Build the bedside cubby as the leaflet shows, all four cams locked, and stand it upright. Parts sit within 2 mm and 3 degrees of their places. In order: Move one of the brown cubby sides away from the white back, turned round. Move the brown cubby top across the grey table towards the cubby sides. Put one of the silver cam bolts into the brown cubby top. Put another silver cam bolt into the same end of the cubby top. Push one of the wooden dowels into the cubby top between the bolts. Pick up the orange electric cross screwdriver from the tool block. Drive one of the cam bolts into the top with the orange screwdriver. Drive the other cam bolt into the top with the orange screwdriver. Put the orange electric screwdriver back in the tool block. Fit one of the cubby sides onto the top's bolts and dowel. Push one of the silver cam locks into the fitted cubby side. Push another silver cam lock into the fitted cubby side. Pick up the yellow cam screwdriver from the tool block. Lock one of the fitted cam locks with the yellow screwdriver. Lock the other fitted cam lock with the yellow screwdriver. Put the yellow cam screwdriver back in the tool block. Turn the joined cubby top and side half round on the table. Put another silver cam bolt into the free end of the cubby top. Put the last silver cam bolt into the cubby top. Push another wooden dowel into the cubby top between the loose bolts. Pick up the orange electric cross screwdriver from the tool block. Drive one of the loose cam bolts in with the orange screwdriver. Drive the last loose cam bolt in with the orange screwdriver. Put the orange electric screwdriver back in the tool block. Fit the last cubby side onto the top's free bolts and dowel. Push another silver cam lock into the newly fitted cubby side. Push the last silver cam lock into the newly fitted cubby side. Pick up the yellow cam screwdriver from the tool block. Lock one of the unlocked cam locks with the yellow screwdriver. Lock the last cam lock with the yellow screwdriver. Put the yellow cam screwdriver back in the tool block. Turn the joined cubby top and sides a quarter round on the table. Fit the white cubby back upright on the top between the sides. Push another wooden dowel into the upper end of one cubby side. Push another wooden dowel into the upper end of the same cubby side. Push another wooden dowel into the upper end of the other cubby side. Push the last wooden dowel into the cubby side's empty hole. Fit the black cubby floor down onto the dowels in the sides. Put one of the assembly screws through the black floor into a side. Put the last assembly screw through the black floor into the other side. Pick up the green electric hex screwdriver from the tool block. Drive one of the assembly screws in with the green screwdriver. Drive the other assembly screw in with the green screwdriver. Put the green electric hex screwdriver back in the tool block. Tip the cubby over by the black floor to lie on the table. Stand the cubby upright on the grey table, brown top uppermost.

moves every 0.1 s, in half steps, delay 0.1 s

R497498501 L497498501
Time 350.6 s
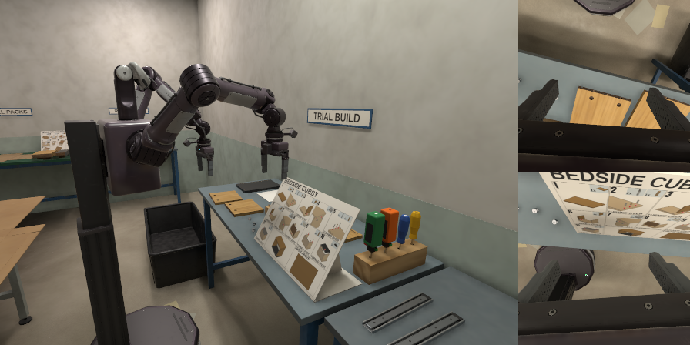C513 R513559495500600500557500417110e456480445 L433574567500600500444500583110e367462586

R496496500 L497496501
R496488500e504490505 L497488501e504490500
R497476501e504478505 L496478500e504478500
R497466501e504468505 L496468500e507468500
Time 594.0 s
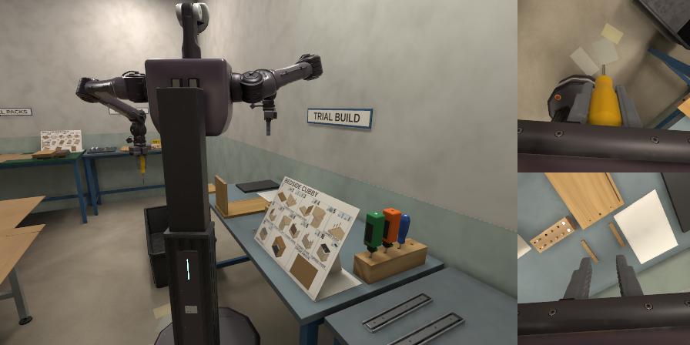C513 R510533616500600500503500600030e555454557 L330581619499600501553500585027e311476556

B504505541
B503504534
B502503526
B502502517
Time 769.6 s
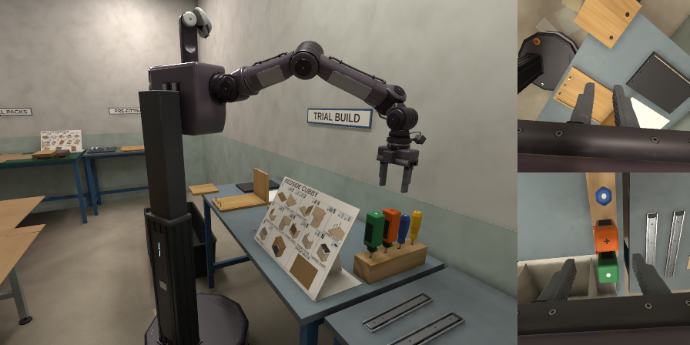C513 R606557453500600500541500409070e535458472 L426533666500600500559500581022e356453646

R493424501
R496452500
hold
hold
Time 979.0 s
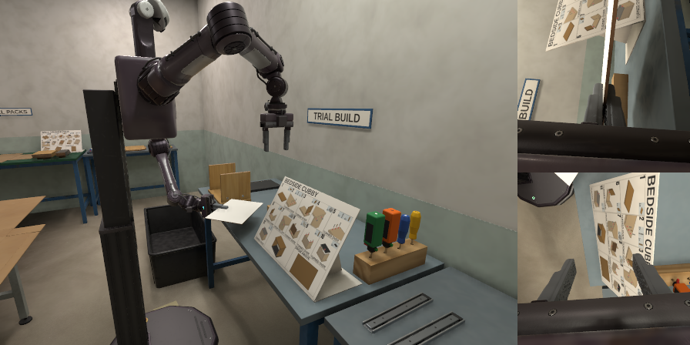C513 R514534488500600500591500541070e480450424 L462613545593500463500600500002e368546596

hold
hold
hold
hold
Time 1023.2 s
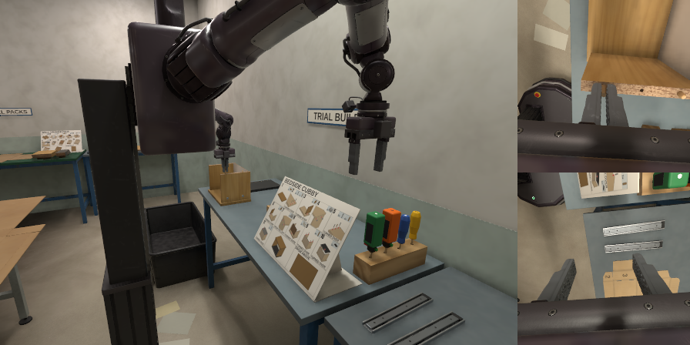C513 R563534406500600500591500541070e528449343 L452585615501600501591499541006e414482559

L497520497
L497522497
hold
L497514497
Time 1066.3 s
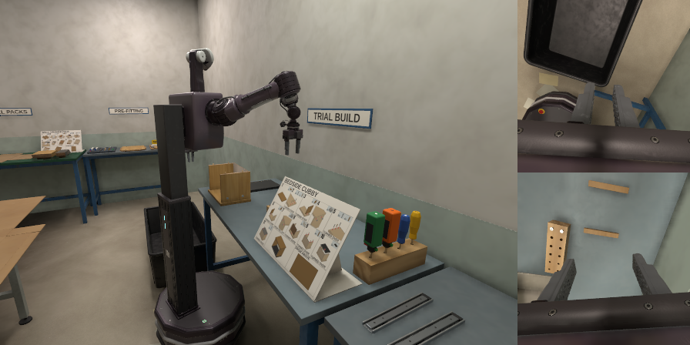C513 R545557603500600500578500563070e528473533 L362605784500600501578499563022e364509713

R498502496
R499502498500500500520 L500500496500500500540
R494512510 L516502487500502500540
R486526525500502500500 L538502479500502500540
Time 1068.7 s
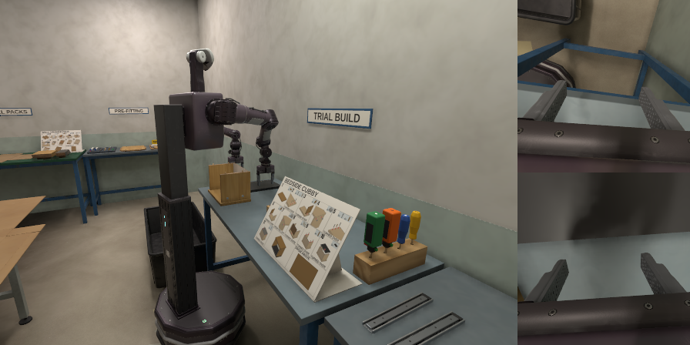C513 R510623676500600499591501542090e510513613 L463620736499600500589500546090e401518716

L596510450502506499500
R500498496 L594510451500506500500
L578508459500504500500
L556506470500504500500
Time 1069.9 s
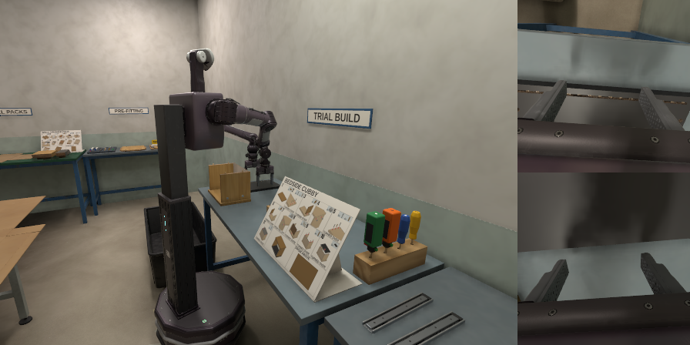C513 R511623676500600499591500541090e510514613 L489623723499600501591501540090e424522707

hold
L496496497
hold
hold
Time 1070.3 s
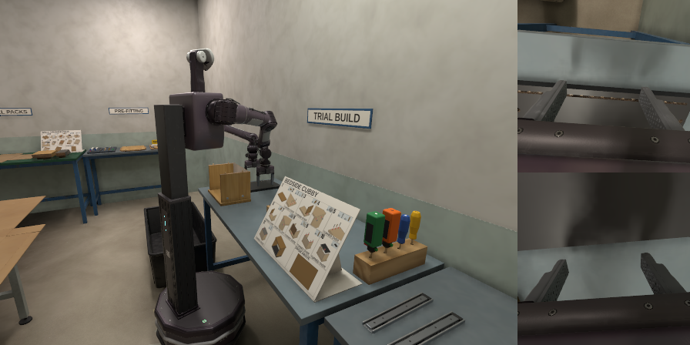C513 R511623676500600499591500541090e510514612 L489623724499600501591501540090e424522708

R497508495 L498508496
R496518497 L498518496
R495526498500498500500 L497526495501500497500
R495530498e477538507 L497530495
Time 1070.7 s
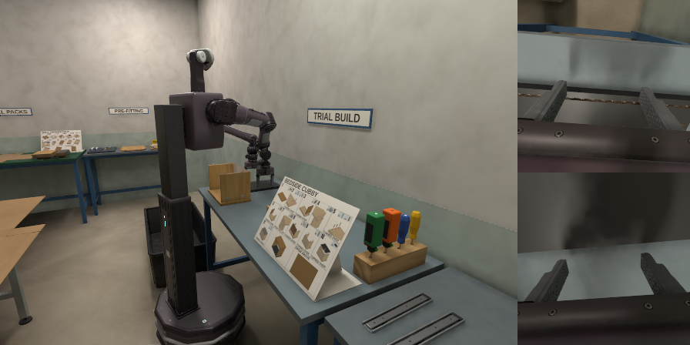C513 R510627676500600499591500542090e508516613 L489627723500600501591500540090e424524707

R498530496e479540506 L496530497
R498526496 L500528496
R496514504 L503516487
R494504510 L504502482
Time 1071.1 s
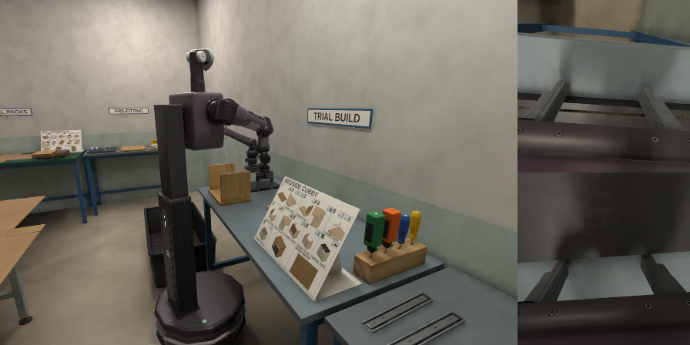C513 R510633676500600499591500542090e506522614 L489633723500600501591499540090e426527705

R491498513 L505496479
R488496517e463520516 L509494473
R487486518503500501500e477508512 L511486472
R487472515e498492505 L512474470
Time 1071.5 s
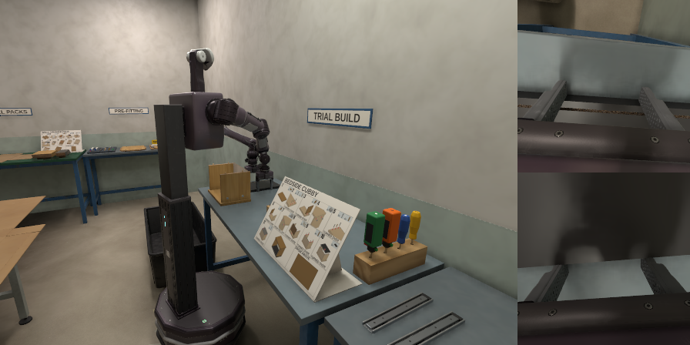C513 R510633678501600497591500542090e501524616 L489633723499600503591499542090e426527705

R487462515 L513466469
R487464515 L513466469
R486474516 L512476470
hold
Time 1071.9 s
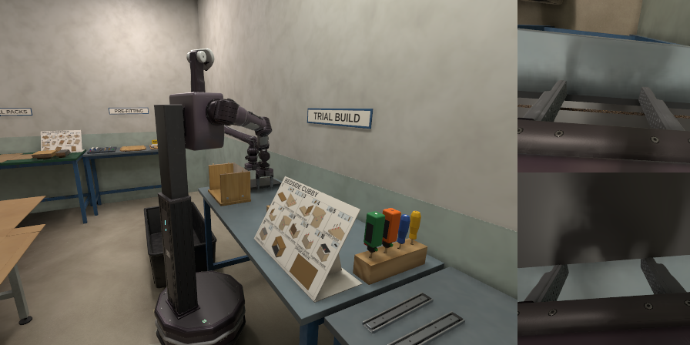C513 R510628677502600496591500542090e504521615 L489627723499600504591499542090e424525707

hold
R487490518
hold
R486486516 L513492471
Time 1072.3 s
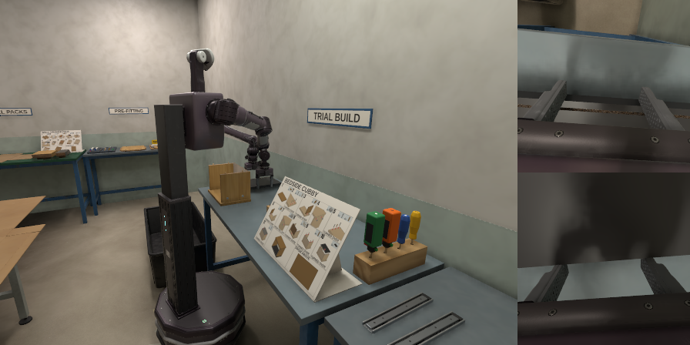C513 R510628677501600496591500542090e504521615 L489627723499600504591499542090e424524707

R487472518 L513478471
R487456518 L513458471
R487434518 L513438471
R486418516 L512422470e499464512
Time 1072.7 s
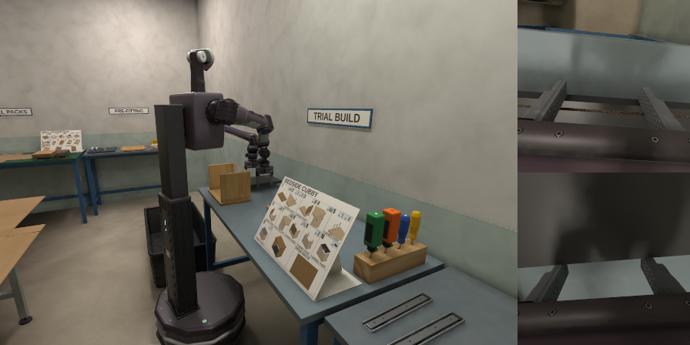C513 R510622677502600496591500542090e506518614 L489622723499600504591499542090e423523708

R487410518 L513414471
R487410518 L513412471
R485410519 L511414472e502452508
R485410519e504444500 L511414472e505440506
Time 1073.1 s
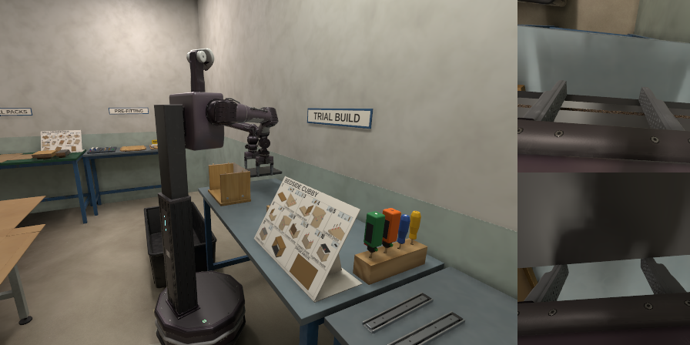C513 R510605677502600496591500542090e512508612 L489605722499600504591499542090e420515712

R487410518e500436500 L513414471e513438503
R487410518e496436500 L513414471e513436498
R485410519e491434500 L511414472e509434496
R485412519e487432500 L511416472e509436491
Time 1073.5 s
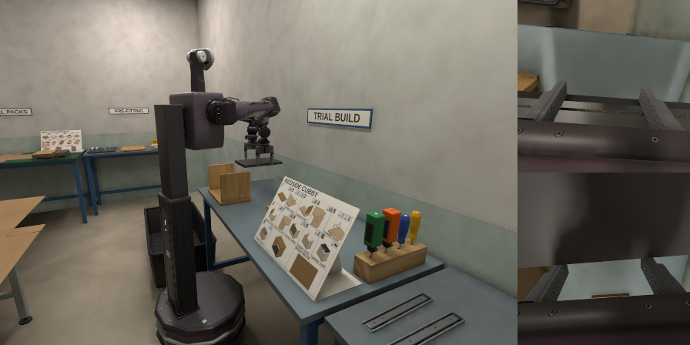C513 R510588677502600496591500542090e514495610 L489587723499600504591499542090e419500713

R487426518e487450500 L513430471e511446490
R487444518 L513448471e513460489
R487468518 L513470471e512480492
R487484520
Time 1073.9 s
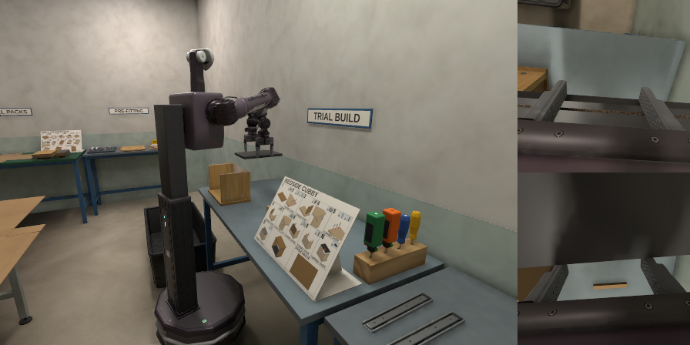C513 R510575677502600496591500542090e513484609 L489575723499600504591499542090e418488712

hold
hold
hold
hold
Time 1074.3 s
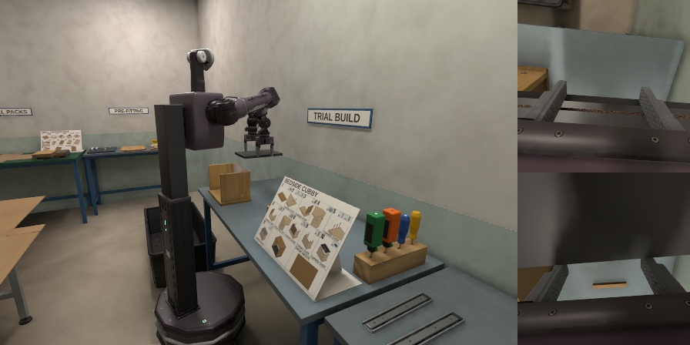C513 R510575677502600495591500542090e513483609 L489575723499600504591500542090e418487712

L513492471 B494498493
B482495479
B469492464
B459490452
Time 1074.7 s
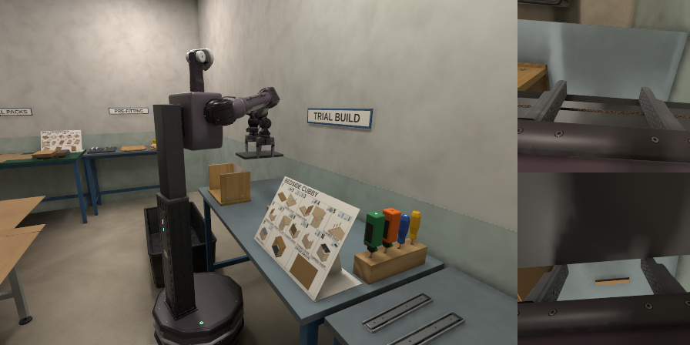C513 R511576671501600495592501538090e511483603 L492576717499600503593500538090e420487709

B450488442
B444487435
R486490522 B440487431
B439487429
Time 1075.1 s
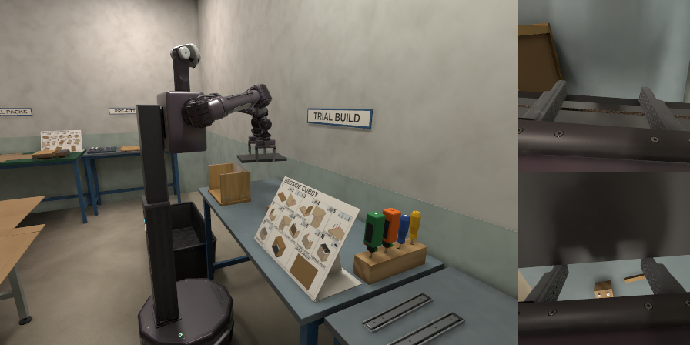C513 R509575631501600495598500520090e499483569 L499574680500600504598499520090e426487690

B442487431
B446488437
B453490445
B462491455
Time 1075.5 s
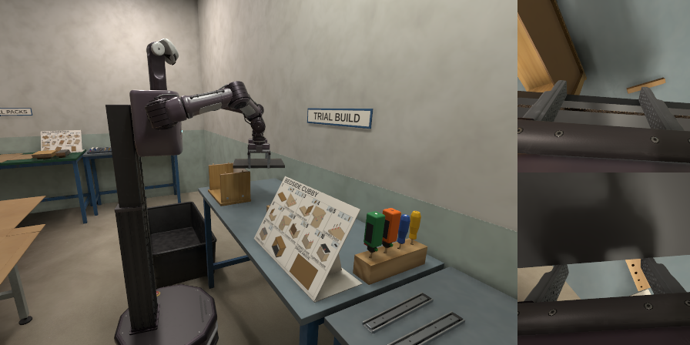C513 R498575591500600495600500500090e475483532 L498574641500600504600500500090e430487664

B474493468
B486496483
hold
hold
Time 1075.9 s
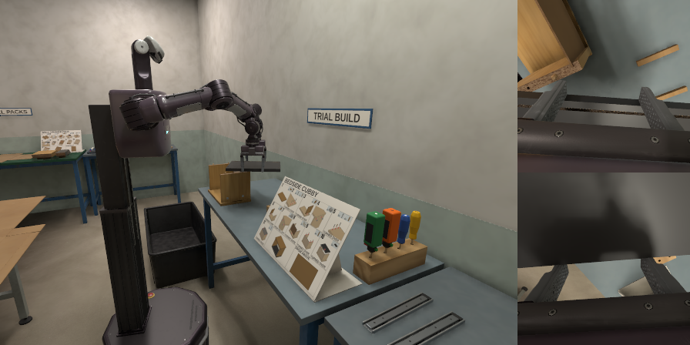C513 R492575575499600496600500491090e461484516 L496574625501600504600499491090e430488651

hold
hold
hold
hold
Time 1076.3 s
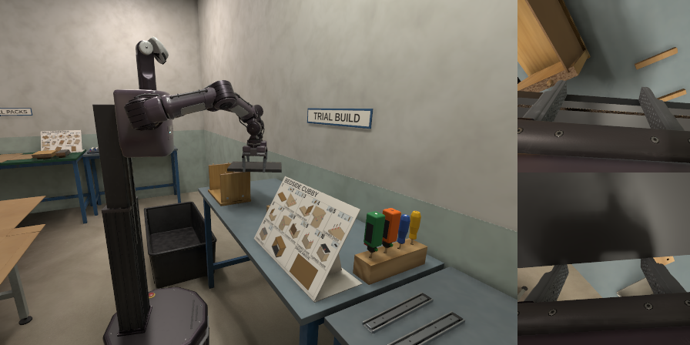C513 R493576577499600495600501492090e461483516 L497575627501600504600500492090e430487652

hold
hold
hold
hold
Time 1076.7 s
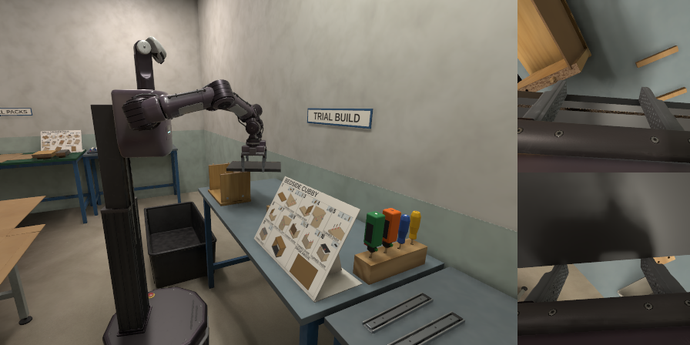C513 R492575576499600495600500492090e461483516 L496575626501600504600500492090e430487652

hold
hold
R483490508508504498500e501492488 L491492453493508500500e510494485
R470490491508510498500e504484469 L485492437493514500500e511482481
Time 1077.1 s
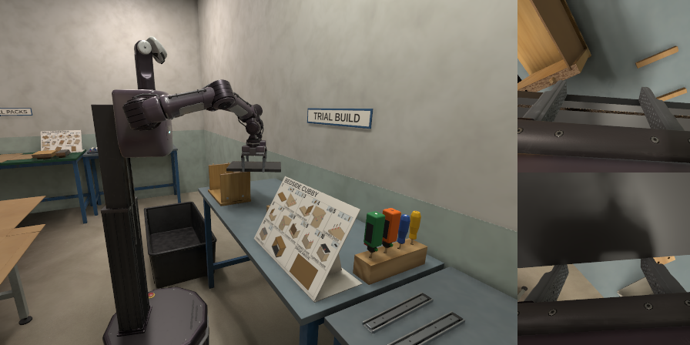C513 R492575576499600495600500491090e461483516 L496575626501600504600500491090e430487652

R455490474508516498500e508486445 L479492416494520501500e513474473
R445490460508520498500e510492432 L472492402494524501500e516478470
R441490455509522497500e508496428 L470494395492526502500e517488471
R441490458509524497500e502496429 L467496396492526502500
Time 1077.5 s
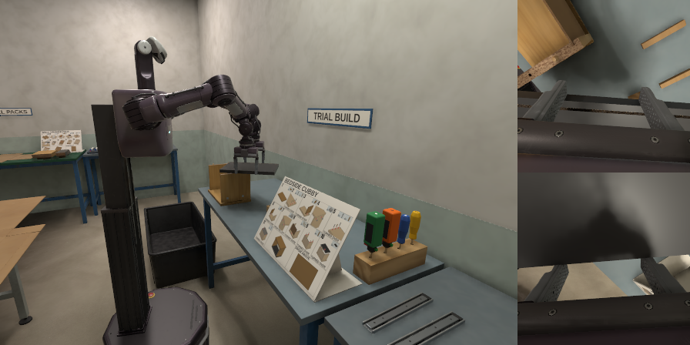C513 R482575565499600495598500478090e462480503 L493574614501600504598500478090e431482649

R444490462508524498500e495484439 L466498397493526503500
R445492463508524498500e491482441 L466500397493526503500
R448496463508524496500 L467504396493528503500
R448502463508526496500 L467510396493528503500
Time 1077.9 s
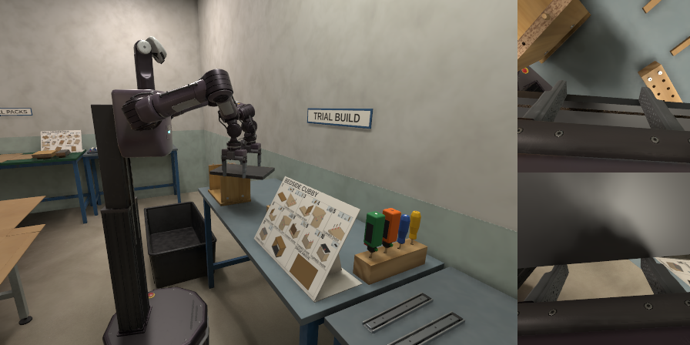C513 R468576551498600495592500461090e462477488 L488575597502600504592500461090e434481643

R451510469508526496500 L467518398493530503500
R456522475508528496500 L470528402492532504500
R461534483508530496500 L472542409492532504500
R468544493508530496500e503530481 L476552418492532504500
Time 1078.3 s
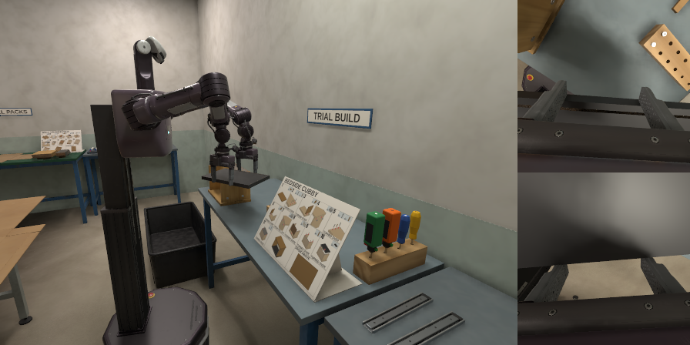C513 R456581540497600496582500443090e461481477 L484580581503600503582500443090e439483635

R476554503506530494500e509542494 L479562428494532506500
R485562512507528493500e511556502 L482568437494532506500
R492566519507526493500e510556509 L483574447494530506500
R498568525507526493500e509552518 L484578456495528504500
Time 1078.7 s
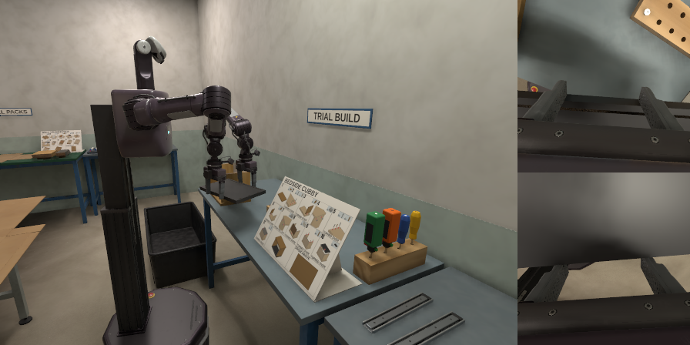C513 R448596537496600497568500427090e463491475 L485594571503600503568500427090e444490625

R503570528504526493500e510550528 L485580461495528504500
R508572532504524493500 L486582464494526506500
R510572531506524492500 L485582468496526507500
R510572531506524492500e495574511 L484580467496526507500
